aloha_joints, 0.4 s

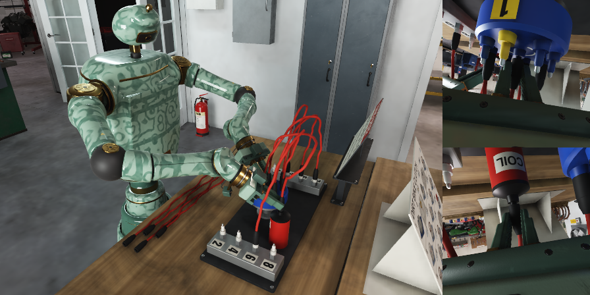R joints 83 35 -92 88 44 -47 73, 674 -132 158, 78 27 -57, -33 95 -1, 16. L joints 75 22 -88 98 38 -66 86, 590 -13 148, 74 -36 -57, 43 90 -1, 16. Torso joints 340. Base. Camera 897 -833 709, -45 77 -46, 87 50 -2
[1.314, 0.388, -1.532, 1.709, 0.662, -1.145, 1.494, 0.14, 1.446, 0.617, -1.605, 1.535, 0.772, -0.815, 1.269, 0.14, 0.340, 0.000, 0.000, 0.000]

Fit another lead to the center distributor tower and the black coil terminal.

[1.311, 0.373, -1.547, 1.665, 0.686, -1.118, 1.471, 0.00, 1.444, 0.594, -1.632, 1.489, 0.802, -0.795, 1.244, 0.00, 0.337, 0.000, 0.000, 0.000]
